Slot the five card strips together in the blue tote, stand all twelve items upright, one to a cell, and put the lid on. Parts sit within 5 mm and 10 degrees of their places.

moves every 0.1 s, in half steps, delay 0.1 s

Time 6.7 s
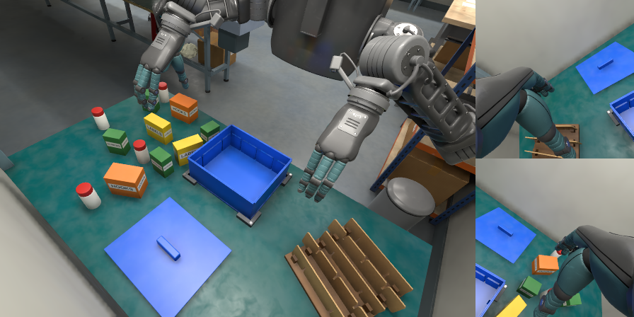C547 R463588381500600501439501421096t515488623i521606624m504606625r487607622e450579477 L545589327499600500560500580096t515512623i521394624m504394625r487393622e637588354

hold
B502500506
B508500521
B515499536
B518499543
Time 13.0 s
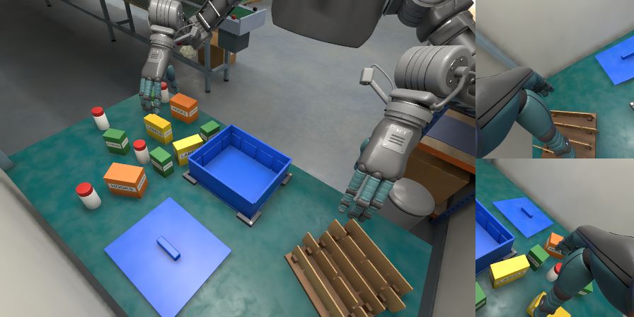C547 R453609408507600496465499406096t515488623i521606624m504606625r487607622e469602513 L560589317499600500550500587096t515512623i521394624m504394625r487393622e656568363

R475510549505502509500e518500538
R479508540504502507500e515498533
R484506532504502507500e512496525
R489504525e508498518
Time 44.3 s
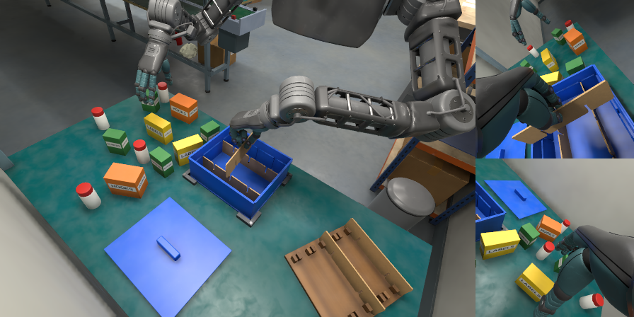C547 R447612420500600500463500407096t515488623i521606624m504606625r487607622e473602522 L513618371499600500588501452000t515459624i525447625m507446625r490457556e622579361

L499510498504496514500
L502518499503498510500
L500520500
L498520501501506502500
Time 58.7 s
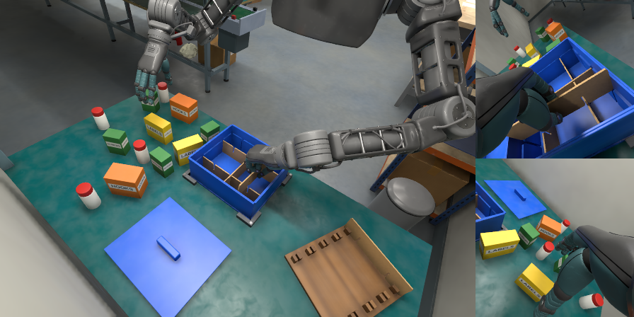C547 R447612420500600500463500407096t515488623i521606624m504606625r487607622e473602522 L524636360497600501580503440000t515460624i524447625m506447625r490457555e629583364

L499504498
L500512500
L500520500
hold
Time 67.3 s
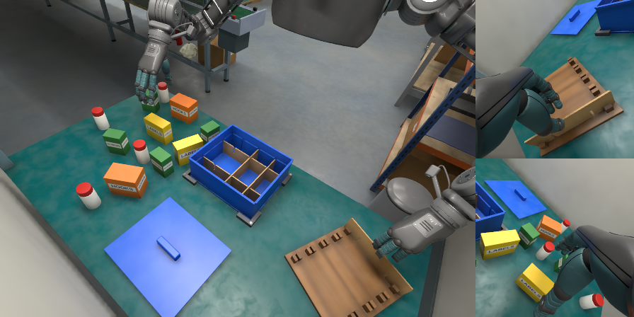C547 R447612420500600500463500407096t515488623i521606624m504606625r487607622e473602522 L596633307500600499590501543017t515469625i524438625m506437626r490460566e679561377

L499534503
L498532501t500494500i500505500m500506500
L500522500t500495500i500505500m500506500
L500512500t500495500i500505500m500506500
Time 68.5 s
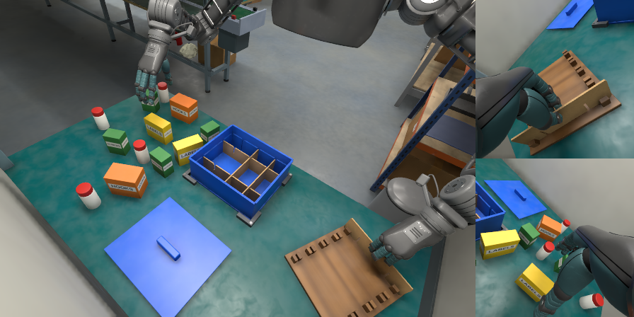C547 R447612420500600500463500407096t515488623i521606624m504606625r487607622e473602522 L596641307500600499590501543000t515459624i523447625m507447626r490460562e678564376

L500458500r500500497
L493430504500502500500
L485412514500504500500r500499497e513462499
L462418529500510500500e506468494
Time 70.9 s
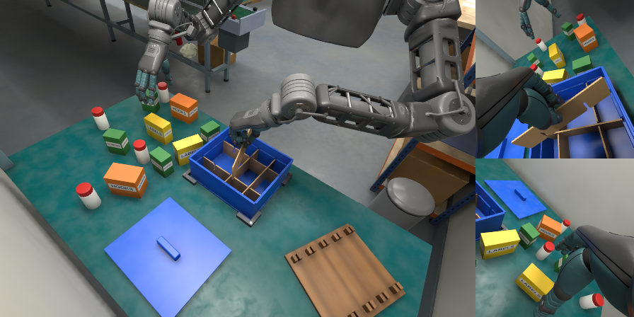C547 R447612420500600500463500407096t515488623i521606624m504606625r487607622e473602522 L508618375499600500591501459000t515459624i523446625m507447625r490457556e616580363

L456500532500512500500
L480500517
L496500505501502502500
hold
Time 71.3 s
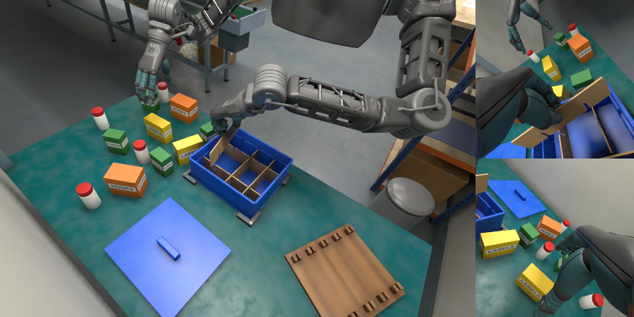C547 R447612420500600500463500407096t515488623i521606624m504606625r487607622e473602522 L500618381499600500588500452000t515459624i523446625m507447625r490457556e609580364

hold
L500506500501504506500t501478491i499509497m498513493
L503512501504508511500
L503518501
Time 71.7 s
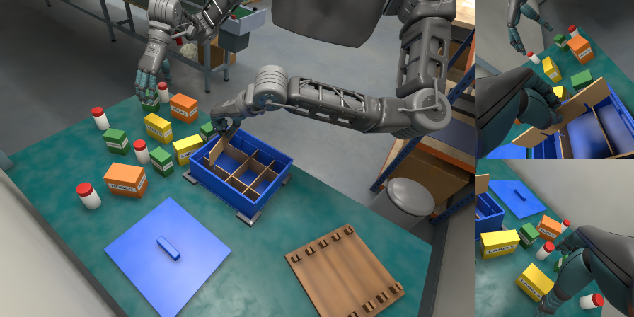C547 R447612420500600500463500407096t515488623i521606624m504606625r487607622e473602522 L500619381496600501586504450000t515459624i524446625m507447625r490457556e611581364

L502520499502502503500
L498520501501506502500
L499518498500512500500
L499514498500516500500
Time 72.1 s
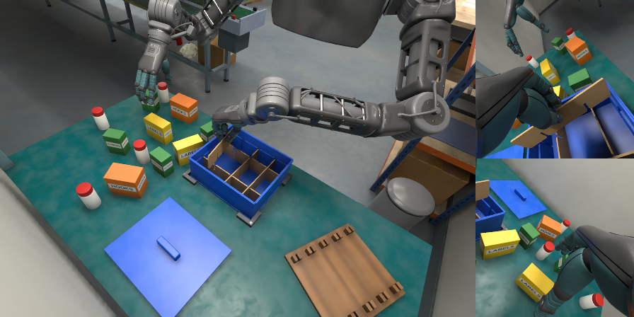C547 R447612420500600500463500407096t515488623i521606624m504606625r487607622e473602522 L500623381493600503584507446000t515459624i524446625m506447626r490457556e610583366

L500512500500516500500
L500512500500514500500
L500512500498514501500
L500510500499510498500
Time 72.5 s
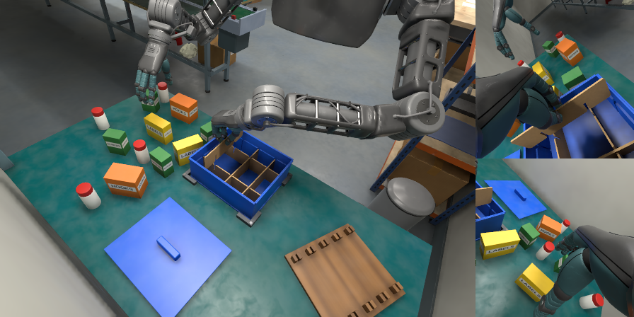C547 R447612420500600500463500407096t515488623i521606624m504606625r487607622e473602522 L500626381493600503577507437000t515459624i524446625m506447626r490457556e608583366

L500510500499506498500
L500512500
L500516500
L500522500
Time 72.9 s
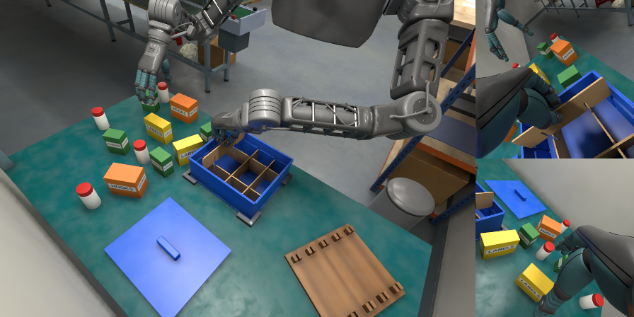C547 R447612420500600500463500407096t515488623i521606624m504606625r487607622e473602522 L500628381494600503574506433000t515459624i524446625m506447626r490457556e607584367

L500530500
L502538499
L502544499
L500544500
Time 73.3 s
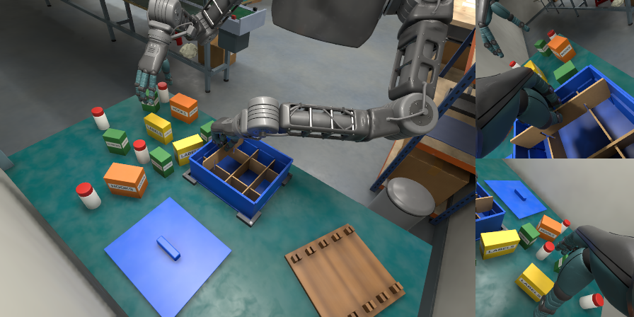C547 R447612420500600500463500407096t515488623i521606624m504606625r487607622e473602522 L500634381494600503574507433000t515459624i525446625m506447625r490457556e607586368

L500542500
L500534500
L500528500
L499520498
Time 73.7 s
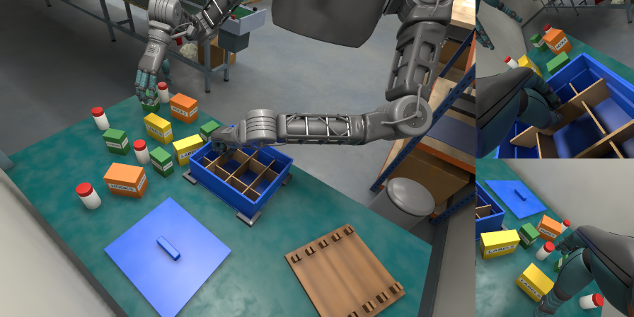C547 R447612420500600500463500407096t515488623i521606624m504606625r487607622e473602522 L500641381494600503574506433000t515459624i525446625m506447625r490457556e607589370

L499514498
hold
hold
hold
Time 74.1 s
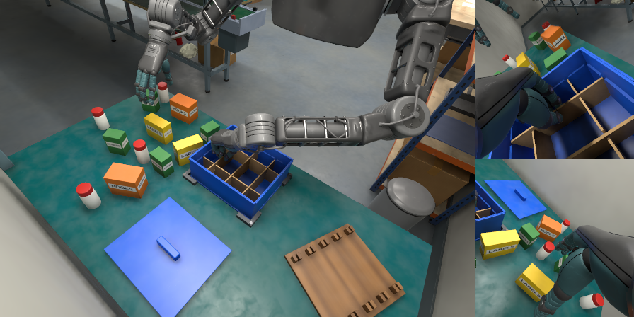C547 R447612420500600500463500407096t515488623i521606624m504606625r487607622e473602522 L500643381494600503574506433000t515459624i525446625m506447626r490457556e607589371

hold
Ri501500500r500492501 Lm499512494
Ri502500500m501500500r500462496
Ri502500500m502500500r502437471
Rm502500500r502447450
Rr503473454
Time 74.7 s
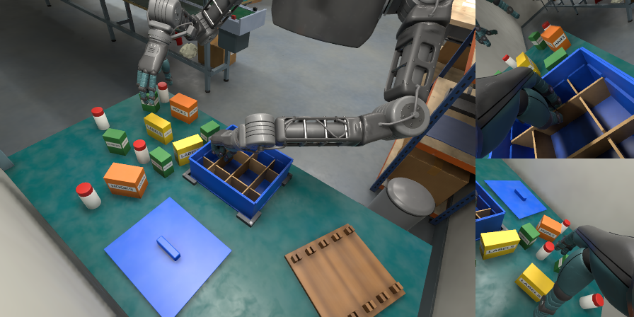C547 R447612420500600500463500407096t515488623i523606624m506606625r489541584e473602522 L500643381494600503574506433000t515459624i525446625m507447626r490457556e607589371

Rr501495473
Rr500500491
Rr500501495
R502500503500494500500t500503501i500497501m500498500 Lt500489496i498505498m499506497
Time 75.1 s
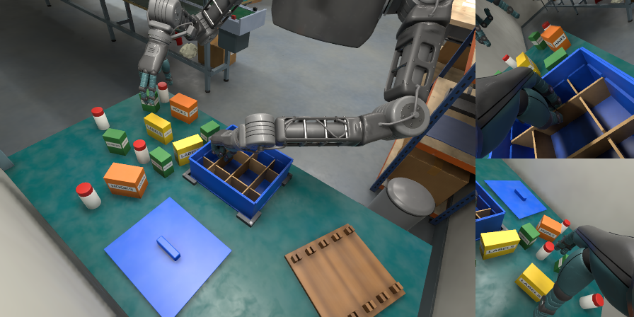C547 R447612420500600500463500407096t515488623i523606624m506606625r490540567e473602522 L500643381494600503574506433000t515459624i525446625m507447626r490457556e607589371

R505502509500486500500t500508503i500495502m500496501r500500497 Lt501500500i500501500m500501500
R508504518500474500500t500501500i501499500m500498500r500499500 L501502502t500502500i500498500m500498500
R511506526500460500500r500500501 Lt500504500i500496500m500496500
R514508531500452500500r500500501 L501490502t499507499i501491500m500491499r500501502
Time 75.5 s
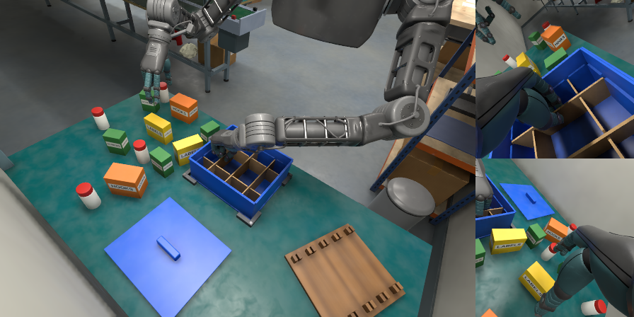C547 R449612423500600500482500402096t515491624i524600626m506604626r490540566e473599527 L500643381494600503574506433003t516462625i524444625m508445626r490457556e607589371

R516508532500450500500i500504499m500501500 L500466500t499507500i500493500m499492500r500501505
R516508532500450500500 L501436497t500504500i499497500m499496500r500501505e504474479
R515508530500450500500 L502410496r500501506
R515508530501448502500 L512400488500494500500t500511500i499490500m500490500r500501505
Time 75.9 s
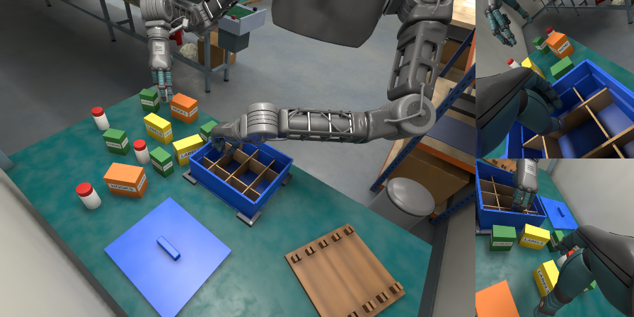C547 R453614430500600500520500402096t515489623i524604625m506605626r490540566e473595533 L500630381494600502574506433015t515468624i524438625m507438626r490459561e608584367

R515508533503448501500 L528402477502486499500t500523500i500479500m500477500r500501504
R516508532502450499500 L548420458501476497500t500526500i500477500m500478500
R515508530500450500500 L566446443501466497500i500483500m500483500
R516508532500450500500 L577472434502460499500r500500501
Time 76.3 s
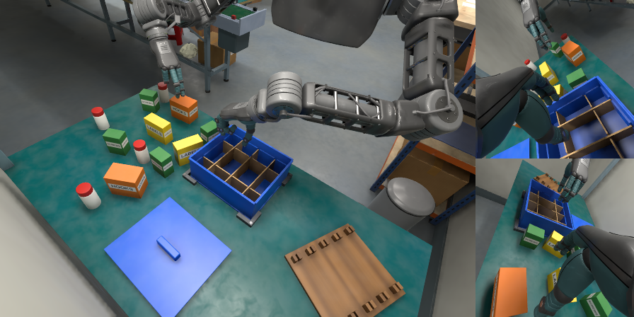C547 R456616438500600500560500420096t515489623i524604625m506605626r490540566e470591535 L512612371494600502587506451066t515494625i524413626m507413626r490460565e620579362

R516508532502450499500 L583490431502456499500e600484493
R515522530502450499500 L583500428501456497500
R514546529501454502500 L582500427501456497500
R510558522501466502500 L583500428501456497500
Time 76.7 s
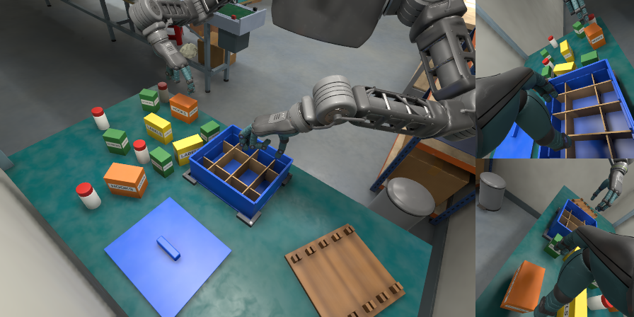C547 R460623445500600500584500446096t515489623i524604625m506605626r490540566e468589536 L530611355495600501598505483070t515496624i524411626m507411626r490460566e641575361

R507556512502484499500 L583502428501458497500
R502540503502496499500 L583502428501458497500
L582500427501456497500
L582500427501456497500
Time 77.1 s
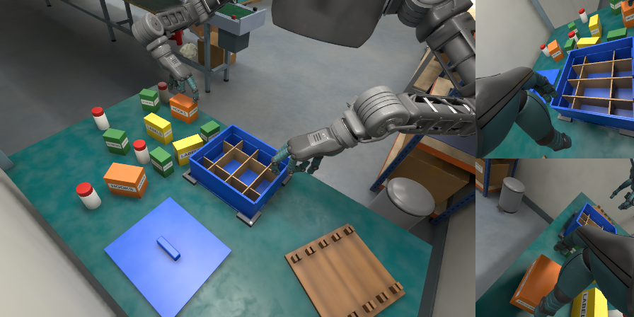C547 R460630446500600501586500449096t515489623i524604625m506605626r490540566e469589537 L546611341497600500599503512070t515496624i524411626m507411626r490460566e659570365

R497500499 L582500429501456497500
L583500428500456496500
R500500500 L583502428500458496500e548464518
L572500437499462498500
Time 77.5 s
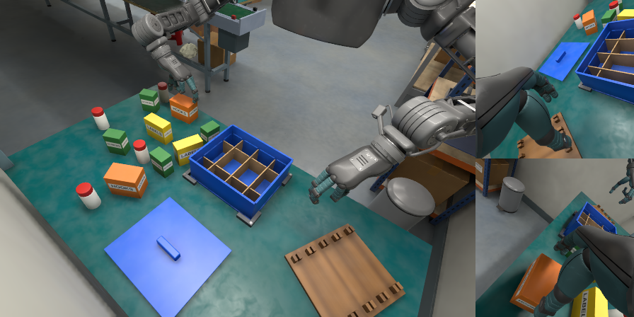C547 R460630446500600501586500449096t515489623i524604625m506605626r490540566e469589537 L565611325499600500590501543070t515496624i524411626m507411626r490460566e671563370

L553500453499470498500
L532500472499482498500
hold
L502500496
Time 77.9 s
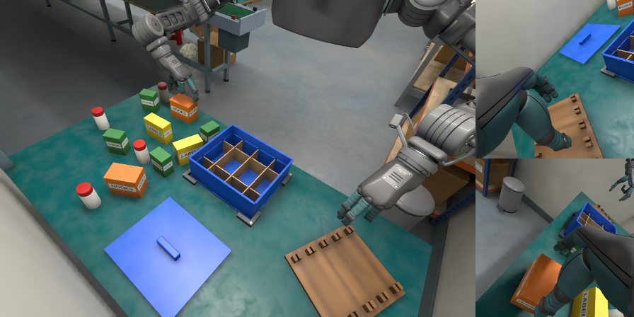C547 R460630446500600501586500449096t515489623i524604625m506605626r490540566e469589537 L573611318500600499583501556070t515496624i524411626m507411626r490460566e674560372

hold
hold
R500514500
R499528498t500509501i500495500m500496499
R500536500m500496499
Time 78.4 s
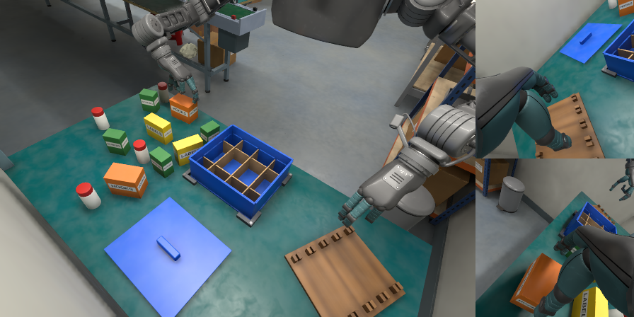C547 R460632446500600501586500449096t515490623i524604625m506604625r490540566e469590536 L573611318500600499583501556070t515496624i524411626m507411626r490460566e674560372

R500532500t500508501i500497500m500495500
R500522500t500506500m500494500
R500514500t500502500i500506498m500494500
Rm500495500
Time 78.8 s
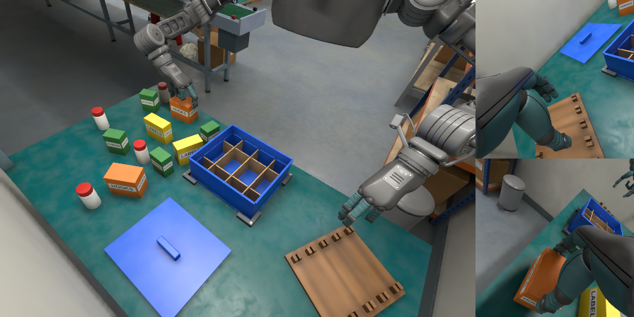C547 R460637445500600501586500449086t515497624i523599626m506597625r490540566e470591536 L573611318500600499583501556070t515496624i524411626m507411626r490460566e674560372

Rt500505501i500504499m500499501
Rt500512501i501500500m500497500r500500498
Rt500517501i500496501m500494500r500500497
Rt500518501m500491500r500500497
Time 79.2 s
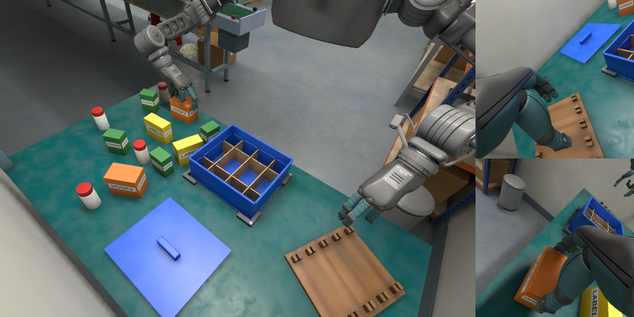C547 R460638446500600501586500449086t515498624i524601626m506597625r490540565e470591536 L573611318500600499583501556070t515496624i524411626m507411626r490460566e674560372

Rt500517501i500495501m500489500r500500497
Rr500500497
Ri500497501r500500497
R502498499r500500497
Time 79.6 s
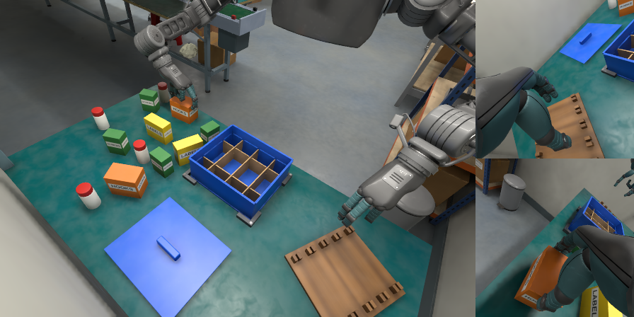C547 R460638446500600501586501449083t515499624i524598626m506597625r490540561e470591536 L573611318500600499583501556070t515496624i524411626m507411626r490460566e674560372

R502482499
R502458499i499495501r500501497e497498499
R503430494500504500500
R510410485500510500500
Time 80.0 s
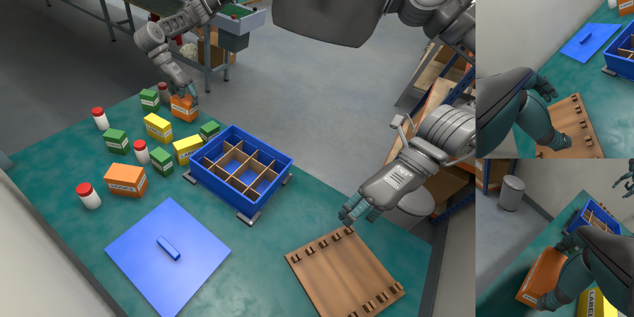C547 R461632445500600501586500449083t515500624i523599626m506597625r490541558e469590536 L573611318500600499583501556070t515496624i524411626m507411626r490460566e674560372

R522410471500518500500i500497501r500501499
R534420455500528500500
R547440438500538500500
R555462428499544498500i500495501r500501499 L500500500
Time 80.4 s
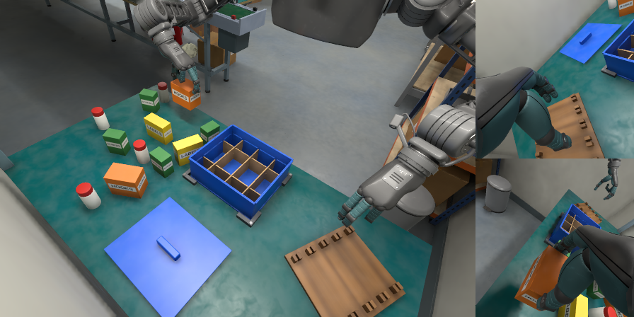C547 R466613437499600501576501435083t515500624i523600626m506597625r490542556e465590532 L573611318500600499583501556070t515496624i524411626m507411626r490460566e674560372

R558482425499548498500
R557496423497550499500e502528455
R559502422497550499500e509538444
R560504421500550500500e514544432
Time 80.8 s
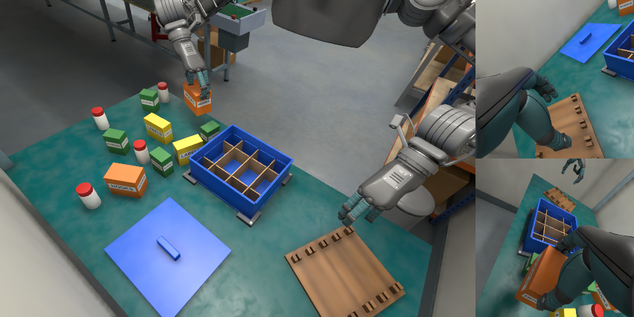C547 R479610421500600501548501412083t515500624i524599626m506597625r490543556e465595522 L573611318500600499583501556070t515496624i524411626m507411626r490460566e674560372

R560504421500550500500e520546419
R559504422497548499500e530550413
R560502424497548499500e540548405
R560502424500550500500e548544400
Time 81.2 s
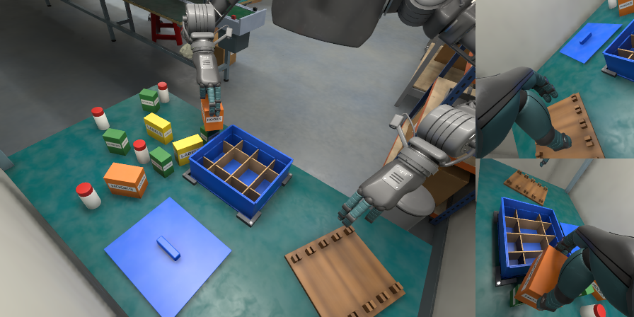C547 R492611404500600501513501401083t515500624i524599626m506597625r490543556e471606502 L573611318500600499583501556070t515496624i524411626m507411626r490460566e674560372

R559502422500550500500e556536398
R557504423498548501500
R557502423498548501500
R558502425500548500500
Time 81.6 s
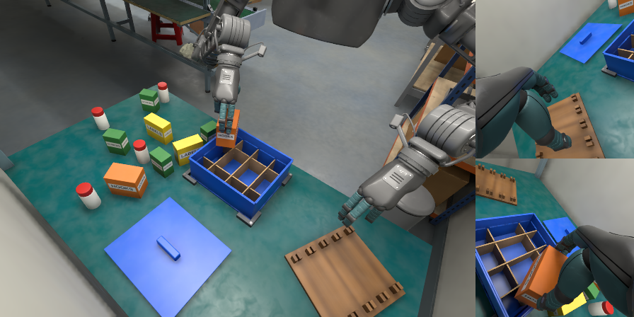C547 R506612385500600501471501404083t515500624i524599626m506597625r490543556e484612479 L573611318500600499583501556070t515496624i524411626m507411626r490460566e674560372

R560502424500548500500e541488400
R555502428498546501500e514470401 L500500500
R538500443498536501500e516474424
R528500461500524500500e527486452
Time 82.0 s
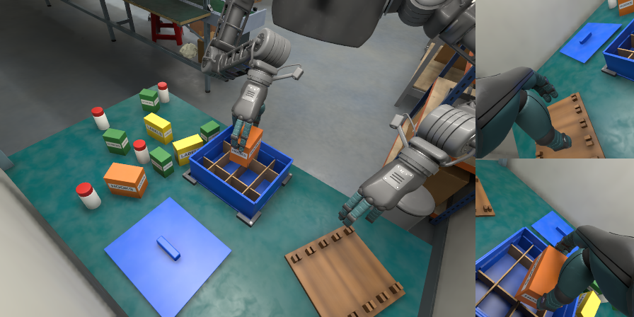C547 R517612371500600501444501417083t515500624i524599626m506597625r490543556e491607459 L573611318500600499583501556070t515496624i524411626m507411626r490460566e674560372

R518500483500512500500
hold
hold
R497500499
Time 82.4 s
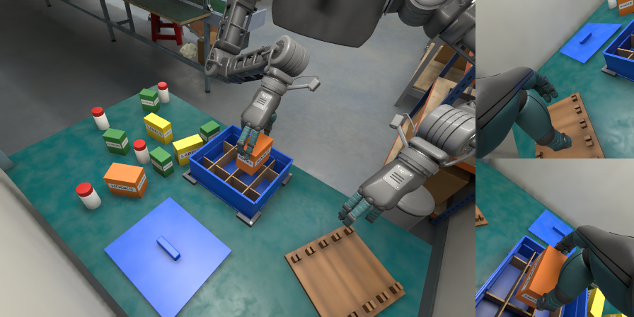C547 R520612368500600501437500422083t515500624i524599626m506597625r490543556e494607456 L573611318500600499583501556070t515496624i524411626m507411626r490460566e674560372

R499502498
R499506498502502499500
R496514498
R497524499
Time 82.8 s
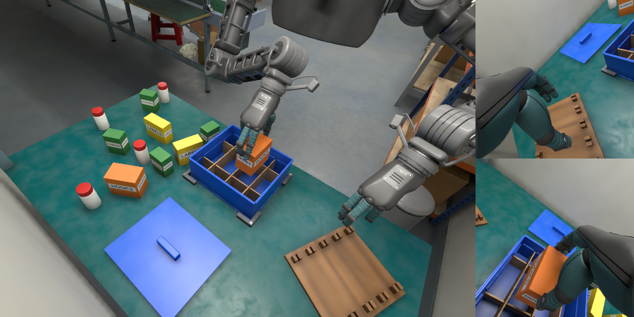C547 R519614367500600502437501423083t515500624i524599626m506597625r490543556e494607456 L573611318500600499583501556070t515496624i524411626m507411626r490460566e674560372

R498534501
R500540500
R500542500
R500544500
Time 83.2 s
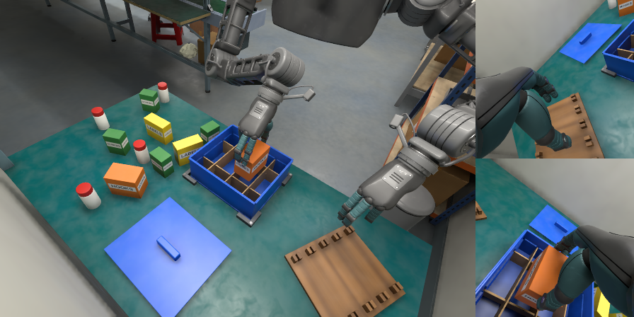C547 R519621367500600502437501423083t515500624i524599626m506597625r490543556e494609460 L573611318500600499583501556070t515496624i524411626m507411626r490460566e674560372

R500546500
R500544500
R500540500
R500534500
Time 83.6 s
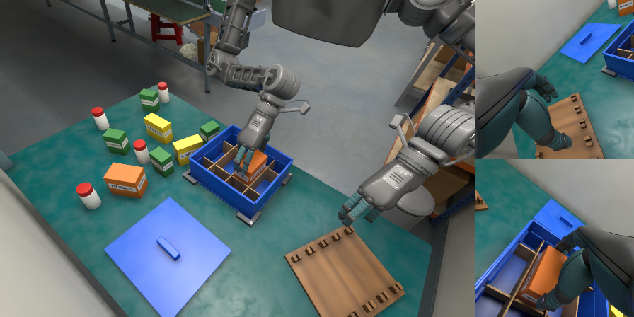C547 R519632367500600502437501422083t515500624i524599626m506597625r490543556e495611464 L573611318500600499583501556070t515496624i524411626m507411626r490460566e674560372

R500528500t499512500i500498500m500492500
R500518500t500504500i500499500m500497500e495500503
R500508500t500499500i500501500m500501500
R500502500t500497500i500503499m500503500
